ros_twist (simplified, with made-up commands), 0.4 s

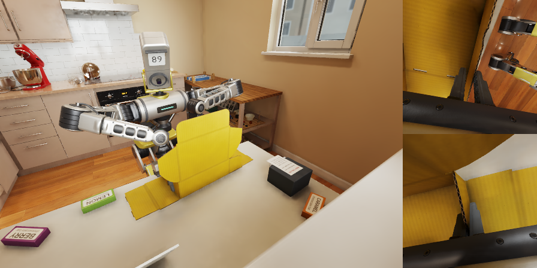R 471 -189 798, 33 -2 -94, -6 -100 0, 2. L 377 4 858, 0 0 -100, -100 6 0, 16. Base. Camera 977 -420 1309, -71 53 -45, 61 79 -3

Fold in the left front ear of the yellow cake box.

right_twist: {linear: {x: 0.000, y: 0.000, z: 0.000}, angular: {x: 0.00, y: 0.01, z: 0.01}}
right_gripper: {position: 0.000}
left_twist: {linear: {x: -0.034, y: 0.104, z: 0.041}, angular: {x: -0.73, y: 0.03, z: -0.01}}
left_gripper: {position: 0.013}
cmd_vel: {linear: {x: 0.000, y: 0.000}, angular: {z: 0.000}}
